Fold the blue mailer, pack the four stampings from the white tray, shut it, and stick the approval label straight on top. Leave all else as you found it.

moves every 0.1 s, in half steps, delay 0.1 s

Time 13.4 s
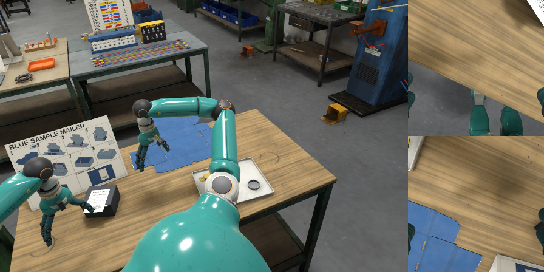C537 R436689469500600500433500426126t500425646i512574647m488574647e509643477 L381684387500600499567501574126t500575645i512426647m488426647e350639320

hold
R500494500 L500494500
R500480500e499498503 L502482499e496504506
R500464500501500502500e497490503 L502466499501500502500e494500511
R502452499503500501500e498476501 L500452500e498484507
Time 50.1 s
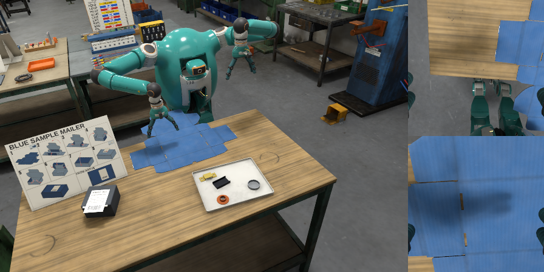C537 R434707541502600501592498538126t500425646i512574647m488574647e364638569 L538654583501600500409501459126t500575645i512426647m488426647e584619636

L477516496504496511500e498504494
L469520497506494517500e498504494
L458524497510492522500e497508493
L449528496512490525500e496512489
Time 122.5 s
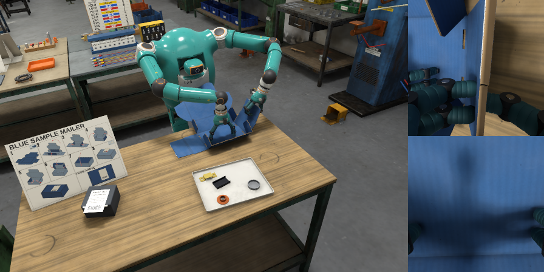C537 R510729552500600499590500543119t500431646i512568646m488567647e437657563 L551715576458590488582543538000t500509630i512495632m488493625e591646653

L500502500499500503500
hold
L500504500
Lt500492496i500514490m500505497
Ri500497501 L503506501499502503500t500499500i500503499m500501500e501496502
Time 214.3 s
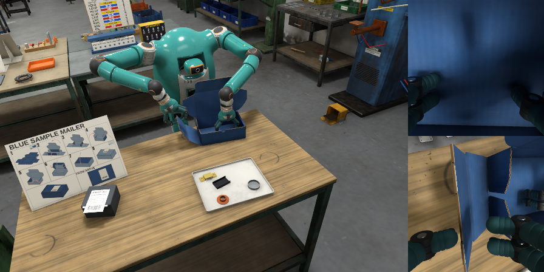C537 R456698550538591514590460516029t500474629i512519631m488520630e367626569 L517728560500600500599500517075t500546645i512455647m488453647e559647617

R500500496500500500500t500502500e500492500 Lm500497500
R500502496
hold
R495502498 Li500495501m500497501
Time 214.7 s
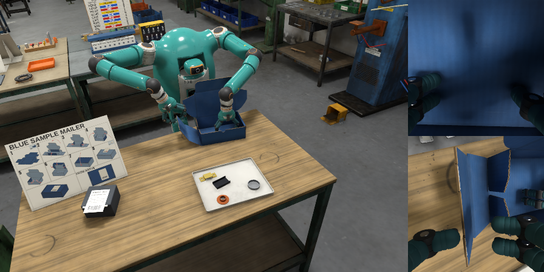C537 R455697550538591514590460516029t500476629i512522631m488523630e366624569 L516729559500600500599500517074t500546645i512456646m488454646e559647616

R474502504501500491500
R451508506504500481500 Lm500498501
R438536500507500467500
R437564492509500456500
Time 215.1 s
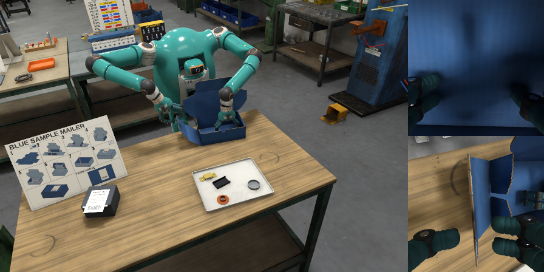C537 R448698551547587516585450516029t500476629i512522631m488523630e355626577 L516729560500600500599500517075t500546645i512455646m488453646e559647616

R453586488509500456500 Lm500499501
R484608491507500461500
R519600499504500473500 Li500494501
R550566507501500485500
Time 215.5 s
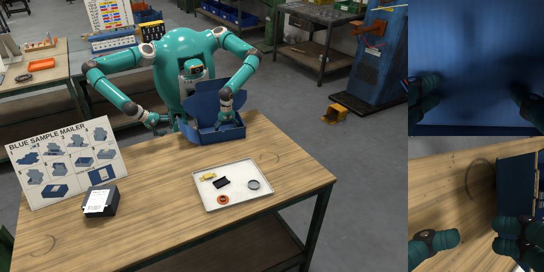C537 R441715550570569520568427512029t500476629i512522631m488523630e351636579 L516729559500600500599500517074t500546645i512456646m488454646e559647616

R552532508500500494500 Lm500499502
R527514504 Lm500500502
hold
hold
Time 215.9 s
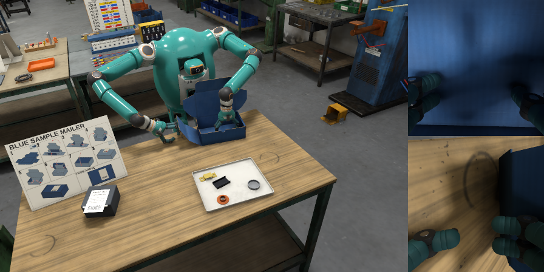C537 R450724552575563521562423511029t500476629i512522631m488523630e355646576 L516729559500600500599500517074t500546645i512456646m488454646e559647616

R518496502500500496500e501514502
R538490505501500491500e504526500 Li500493502
R547486506503500486500e506534500 Lm500501502
R548482507505500481500e504546505
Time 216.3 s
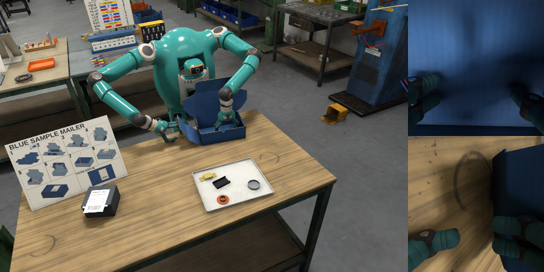C537 R454722552577561521560421511029t500476629i512522631m488523630e355649576 L516728559500600500599500517074t500546645i512456646m488454646e558647617

R550478507506500472500e502564512
R552476506505500468500e505576518 Li500492501
R550476509506500476500e509566514 Lm500501501
R550476507503500486500e517544504
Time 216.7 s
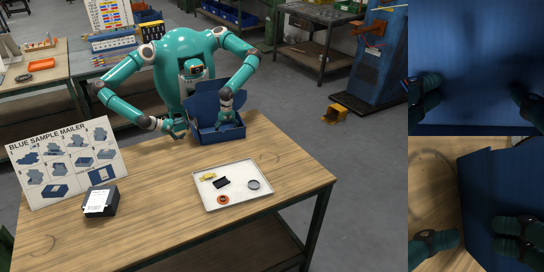C537 R465717555587544523543410508029t500476629i512522631m488522630e356662578 L516728559500600500599500517074t500546645i512456647m488454647e559647617

R549480505499500498500e521512488 Li500491500
R547484506498500507500m500500501
R541494506500500504500
R533504502 Lm500502501
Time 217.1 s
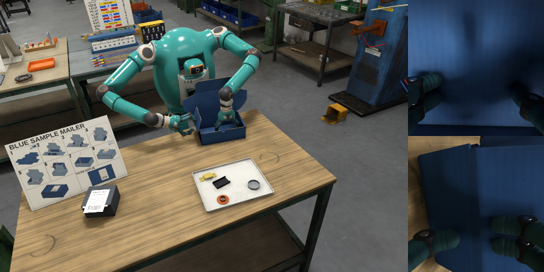C537 R476712556588541523540409507029t500476629i512522631m488522630e361666576 L516728559500600500599500517074t500546645i512456647m488454647e559647617

R520524501498500518500m500501501 Li500491500
R513538499493500539500 Li500490500
R511530500492500552500e549420449 Lm500502501
R509514501492500559500e562412449
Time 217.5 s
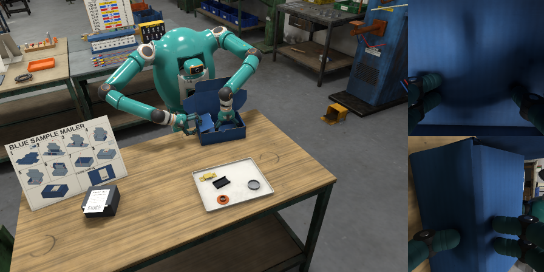C537 R480716557582553522552415510031t500476629i512524631m488524631e367660570 L516728559500600500599500517074t500546645i512456646m488454647e558647617

R509508501491500559500m500497500e572422453
R506520500491500550500i500498500e570450465 Lm500503501
R503530497495500536500m500496500e555476477 Li500489500
R500534496i500498500
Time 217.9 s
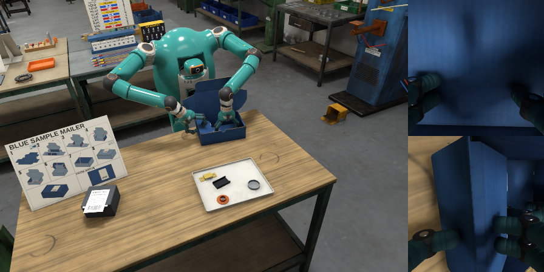C537 R482719558554582517581443515031t500476629i512523631m488524631e381645561 L516729559500600500599500517074t500546645i512456646m488454646e559647617

R499532496t500501501 Li500489501
R497522499501500502500m500497499 Lm500504501
hold
hold
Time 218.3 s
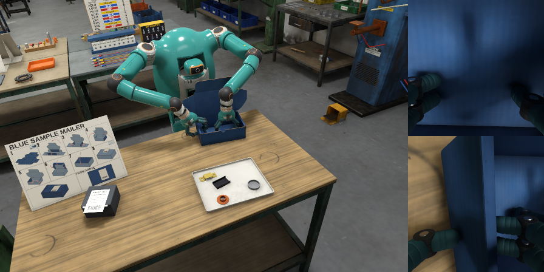C537 R482724557548586516585450515030t500476630i512523631m488523631e385646559 L516729559500600500599500517074t500546645i512456646m488454646e559647617

R497510497499500503500 Lm500505502
R495512498500500504500t500507497i500494498m500493497
R490514497t500514493i500488495m500488495
R490514497500500504500t500518489i500484492m500484492
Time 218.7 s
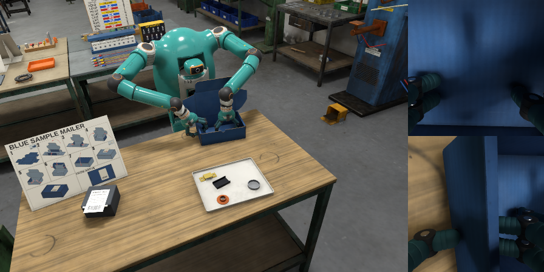C537 R481725557546587515586451516026t500478629i512521630m488521630e385646559 L516728559500600500599500517074t500546645i512456646m488454646e559647617

R492512497500500506500t500515491i500487494m500487494
R492514497t500515492i500486494m500485494 Li500488501m500506501
R490516497501500504500t500514493
R490516495
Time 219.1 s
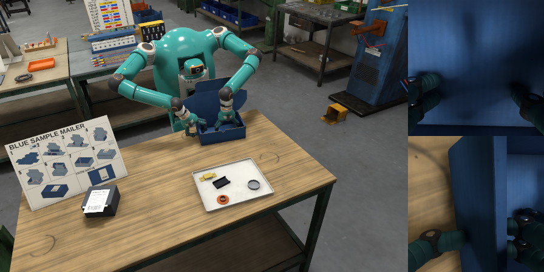C537 R481725557544588515587454516020t500482627i512519629m488520629e386645559 L516728559500600500599500517075t500546645i512455647m488454647e559647617

Ri500485494
R490516497501500502500 Lm500507501
hold
hold
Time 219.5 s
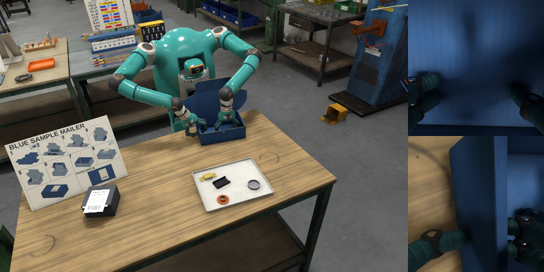C537 R480725557543589515588455516020t500483627i512520629m488520629e386645559 L516728559500600500599500517075t500546645i512455647m488454647e558647617

Li500489500
Lm500508501
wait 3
Li500488500
hold
hold
Lm500508500
hold
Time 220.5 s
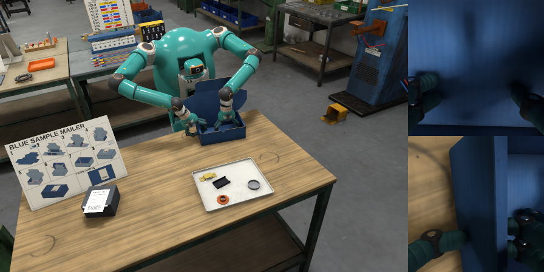C537 R480725557543589515588455516020t500483627i512520629m488520629e386645559 L516729559500600500599500517075t500546645i512453646m488455646e559647616

Lm500508501
Rt500512494i500484493 Li500492501
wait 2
R490518497500500506500t500506497i500492497m500492497 Li500493501m500509501
R490520497499500513500t500500499i500499500m500499500
R490526497499500524500t500499500i500501500m500501500 Li500494501
